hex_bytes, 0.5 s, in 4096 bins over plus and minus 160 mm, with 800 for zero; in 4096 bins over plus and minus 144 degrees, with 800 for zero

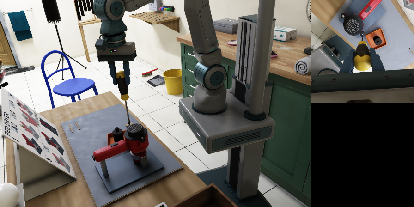R -139 316 754, 0 100 1, -98 0 18, 31. Base. Camera 647, -4 48 88, 100 9 0

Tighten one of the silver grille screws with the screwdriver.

7F87F17FC8037FE496CD6800800800
